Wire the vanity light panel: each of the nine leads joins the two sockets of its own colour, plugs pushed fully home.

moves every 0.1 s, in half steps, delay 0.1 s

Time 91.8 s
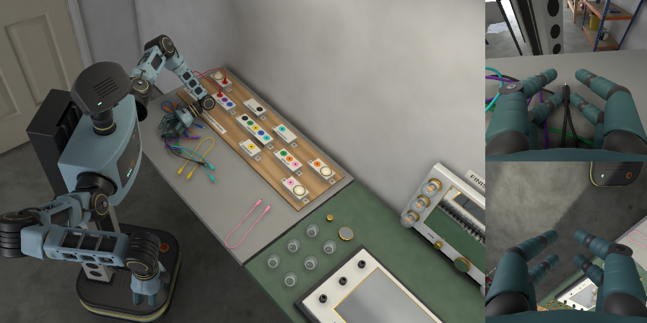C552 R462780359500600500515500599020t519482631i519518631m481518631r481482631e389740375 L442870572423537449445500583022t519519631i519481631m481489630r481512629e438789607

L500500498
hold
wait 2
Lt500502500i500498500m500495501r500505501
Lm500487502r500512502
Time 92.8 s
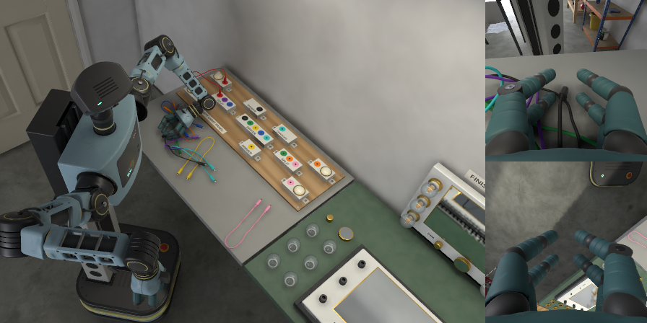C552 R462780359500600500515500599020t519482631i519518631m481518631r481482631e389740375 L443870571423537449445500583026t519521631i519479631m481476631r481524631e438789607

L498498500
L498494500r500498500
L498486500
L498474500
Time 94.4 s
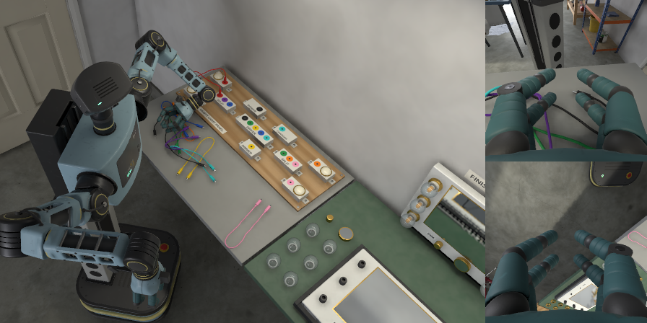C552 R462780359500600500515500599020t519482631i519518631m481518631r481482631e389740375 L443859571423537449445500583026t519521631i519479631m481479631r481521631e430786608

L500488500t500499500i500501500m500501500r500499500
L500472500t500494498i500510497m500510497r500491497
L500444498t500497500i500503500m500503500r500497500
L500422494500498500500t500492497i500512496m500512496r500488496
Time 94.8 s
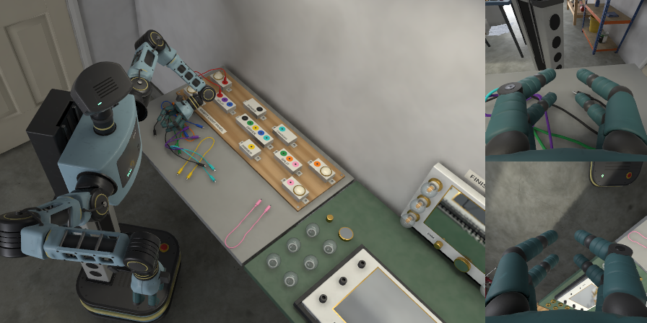C552 R463780359500600500515500599020t519482631i519518631m481518631r481482631e389740375 L443857571423537449445500583023t519520631i519481631m481480631r481520631e429786608

L508402482500494500500t500501501i500499501m500499501r500502501
L518396468500488502500i500497501m500498501r500502501
L533404448498482502500
L545418429498476502500
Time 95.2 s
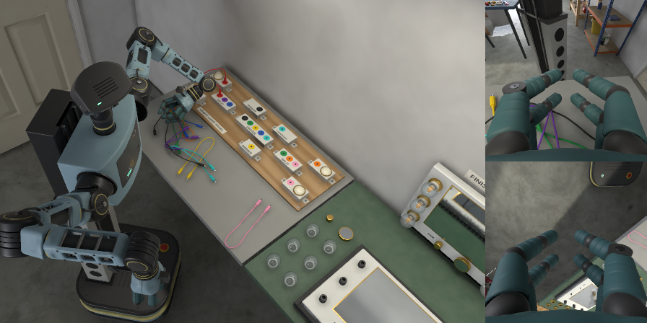C552 R462780359500600500515500599020t519482631i519518631m481518631r481482631e389740375 L445840568425538446441500581017t519517631i519484630m481484630r481516630e419782608

L557440415498470502500
L561456407498466502500
L565470401496464502500
L567480397496464502500
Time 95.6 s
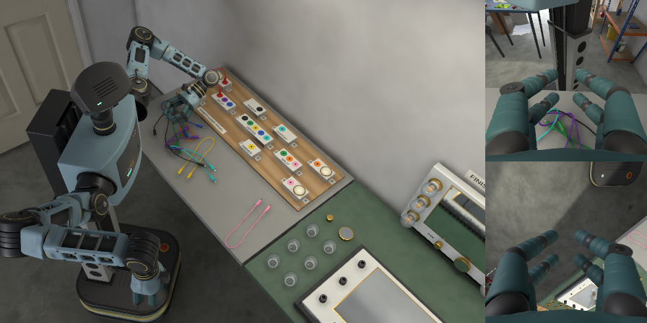C552 R462780359500600500515500599020t519482631i519518631m481518631r481482631e389740375 L453830555433538436430500572020t519518631i519482631m481483631r481517631e421783608

L567484397498462502500
L569486397498458500500
L569486399498456500500
L569486401498454500500
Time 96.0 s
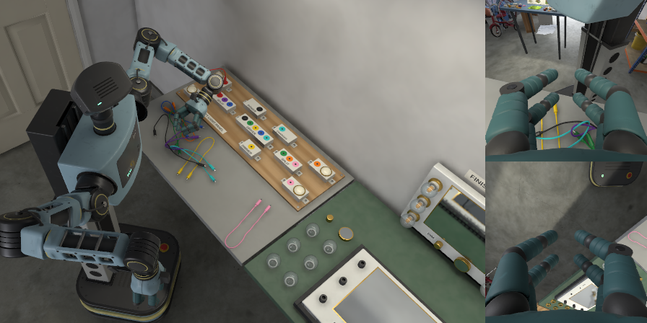C552 R463780359500600500515500599020t519482631i519518631m481518631r481482631e389740375 L465827538448537423417499556020t519518631i519482631m481483631r481517631e427784608

L567486409498454500500
L565486415498452500500
L561486423496452500500
L559488429496452500500
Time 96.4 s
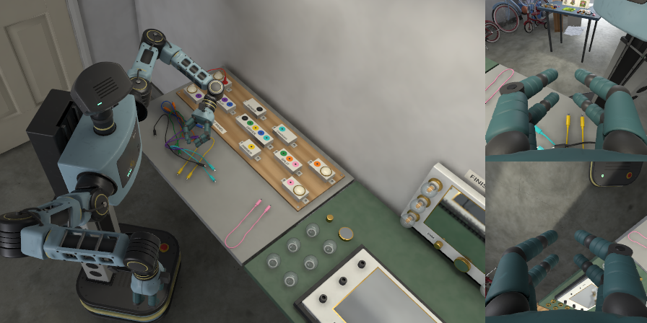C552 R463780359500600500515500599020t519482631i519518631m481518631r481482631e389740375 L478825521469536412406499533020t519518631i519482631m481483631r481518631e432785608

L555488435498452498500
L553488439498452498500
L553488441498452498500
L553488443498452500500
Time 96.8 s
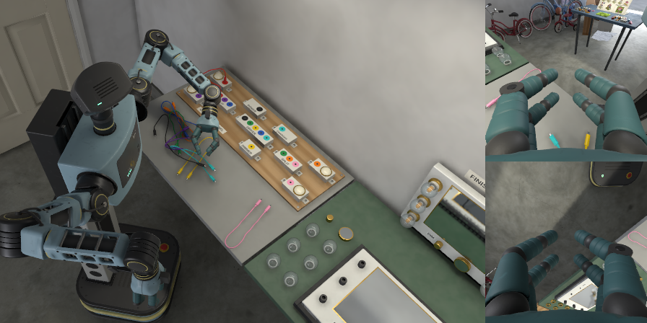C552 R463780359500600500515500599020t519482631i519518631m481518631r481482631e389740375 L488823509494535407400500507020t519518631i519482631m481483631r481518631e435785608

L553490443498452500500
L551490445498454498500
L543490450498458498500
L536488458498466498500
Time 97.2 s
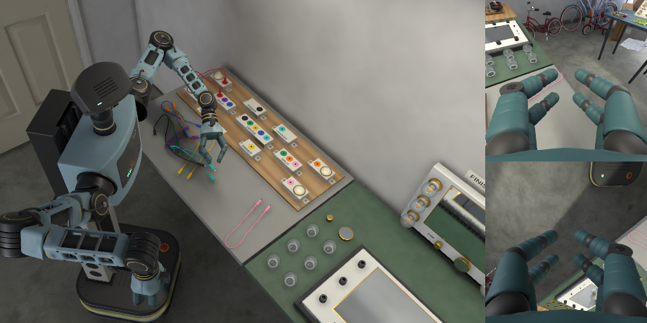C552 R462780359500600500515500599020t519482631i519518631m481518631r481482631e389740375 L498822500519535408402500480020t519518631i519482631m481483631r481518631e440786607

L526488470496474498500
L516490480496484498500
L508494490
hold
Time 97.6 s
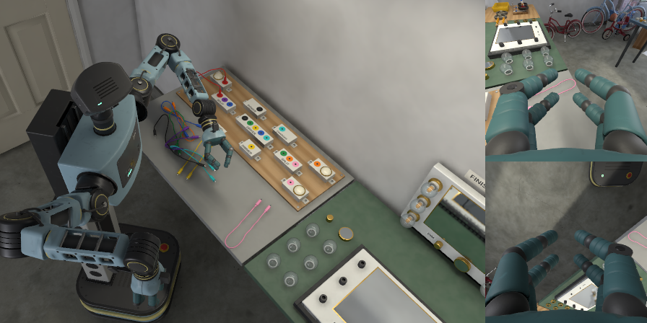C552 R463780358500600500515500599020t519482631i519518631m481518631r481482631e389740375 L504820494534534412407500464020t519518631i519482631m481483631r481518631e446787606

hold
L498498502500498500500
hold
hold
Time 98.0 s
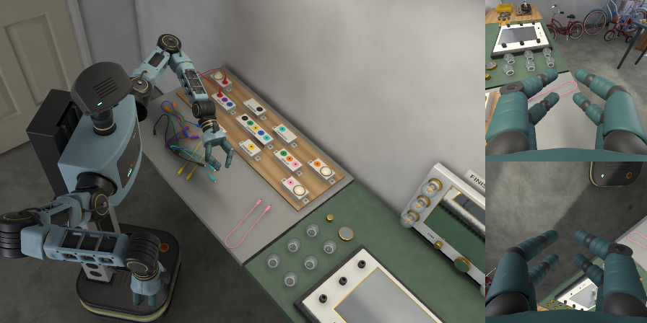C552 R462780359500600500515500599020t519482631i519518631m481518631r481482631e389740375 L505820493535534413407500462020t519518631i519482631m481483631r481518631e446787605

L498500500
hold
hold
hold
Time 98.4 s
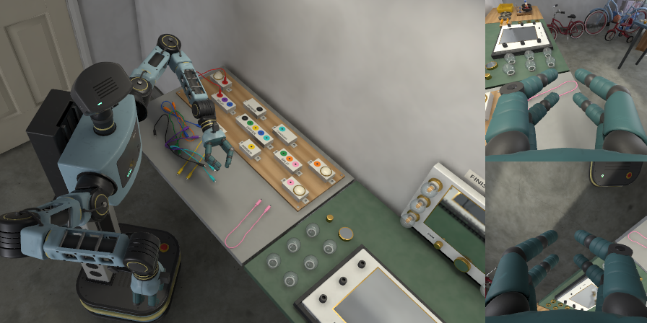C552 R462780358500600500515500599020t519482631i519518631m481518631r481482631e389740375 L505820493536534413408500462020t519518631i519482631m481483631r481518631e446787605

B500498507
B499496518
B499493532
B498490543
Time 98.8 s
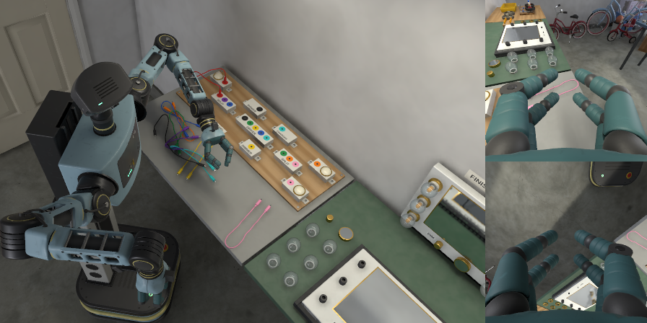C552 R466780360500600500512500599020t519482631i519518631m481518631r481482631e391740374 L504820496539534414409500459020t519518631i519482631m481483631r481518631e443787606

B498487554
B498485563
B498483571
B498482575
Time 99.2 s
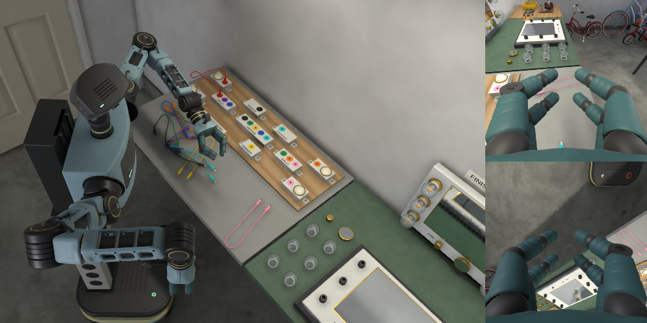C552 R485780367500600500495500600020t519482631i519518631m481518631r481482631e407740369 L499820507553534422417500444020t519518631i519482631m481483631r481518631e423787606

B498482578
B498482578
B498483576
B498483571
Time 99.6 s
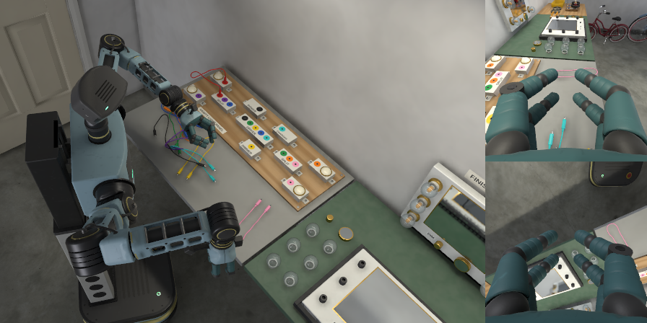C552 R510780384500600500470500595020t519482631i519518631m481518631r481482631e437740366 L488820523571534438434500425020t519518631i519482631m481483631r481518631e386787598

B498485564
B498487555
B499490545
B499492534
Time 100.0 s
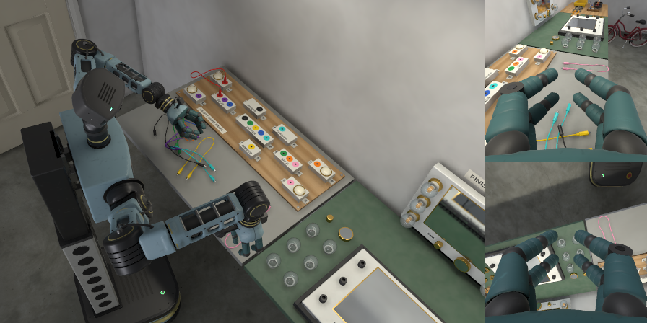C552 R523780397500600500456500590020t519482631i519518631m481518631r481482631e452740367 L480820531579534450446500416020t519518631i519482631m481483631r481518631e369787590

B499495521
hold
hold
hold
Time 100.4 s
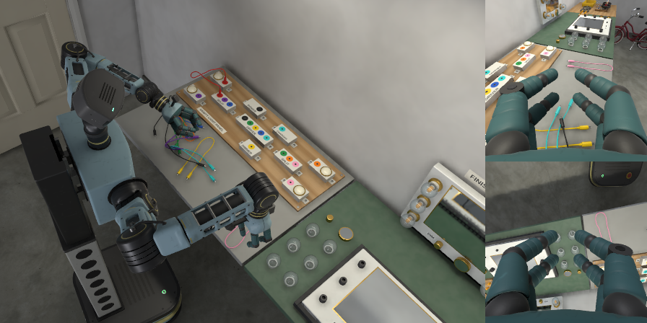C552 R526780401500600500451500587020t519482631i519518631m481518631r481482631e459740369 L477820533582534454451500413020t519518631i519482631m481483631r481518631e361787586

hold
hold
hold
L498500500
L498512500500498500500
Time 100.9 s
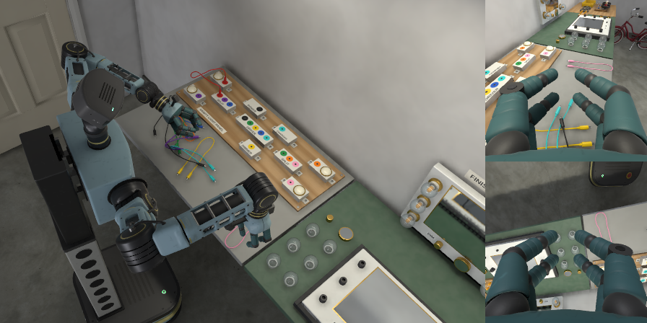C552 R526780401500600500451500587020t519482631i519518631m481518631r481482631e459740369 L477820533582534454451500413020t519518631i519482631m481483631r481518631e361787586

L498524502500494498500
L496536502500492498500
L496542502498490498500
L496548498498490498500
